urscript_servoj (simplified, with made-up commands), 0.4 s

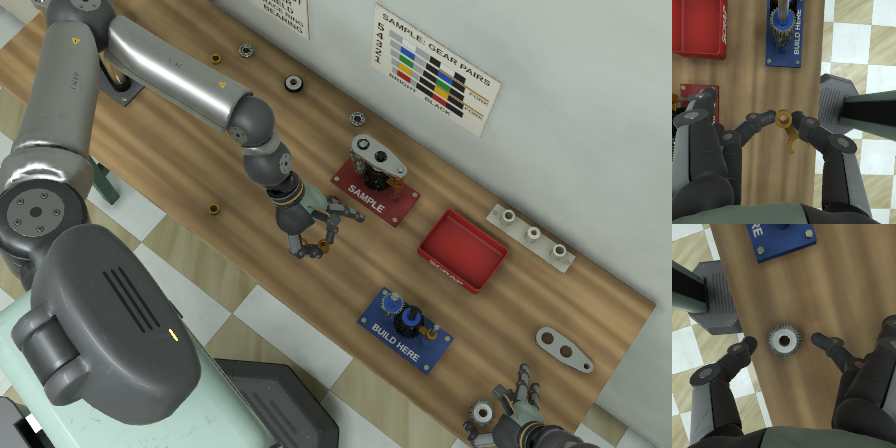R joints 57 64 -90 90 -49 12 113, 454 -304 47, 1 48 -88, 100 -2 0, 63, tips 0 -41 145, 23 102 129, 0 40 146, -23 100 131. L joints 78 56 -103 126 -48 -11 162, 407 106 170, 8 -45 -89, -98 -18 0, 14, tips 0 16 144, 23 -80 144, 0 -15 146, -23 -81 144. Torso joints 876. Base. Camera 154 -229 1448, 22 26 -94, 76 -65 0
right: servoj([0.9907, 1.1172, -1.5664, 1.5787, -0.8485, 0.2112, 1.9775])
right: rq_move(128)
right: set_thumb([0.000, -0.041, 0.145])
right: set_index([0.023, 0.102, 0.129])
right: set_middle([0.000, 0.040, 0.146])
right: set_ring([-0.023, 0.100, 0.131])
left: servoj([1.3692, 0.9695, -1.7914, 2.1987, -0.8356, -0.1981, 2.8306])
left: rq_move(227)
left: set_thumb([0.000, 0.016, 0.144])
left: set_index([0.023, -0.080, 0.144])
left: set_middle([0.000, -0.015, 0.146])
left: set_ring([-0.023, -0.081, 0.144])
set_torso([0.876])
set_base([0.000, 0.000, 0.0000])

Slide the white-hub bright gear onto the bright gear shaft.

right: servoj([0.9852, 1.1074, -1.5712, 1.5581, -0.8460, 0.2158, 1.9561])
right: rq_move(125)
right: set_thumb([0.000, -0.042, 0.145])
right: set_index([0.023, 0.102, 0.130])
right: set_middle([0.000, 0.039, 0.146])
right: set_ring([-0.023, 0.103, 0.129])
left: servoj([1.4260, 0.6628, -1.7445, 2.0398, -0.9162, -0.1022, 2.8645])
left: rq_move(255)
left: set_thumb([0.000, 0.002, 0.139])
left: set_index([0.023, -0.080, 0.145])
left: set_middle([0.000, 0.006, 0.136])
left: set_ring([-0.023, -0.082, 0.144])
set_base([0.000, 0.000, -0.0004])
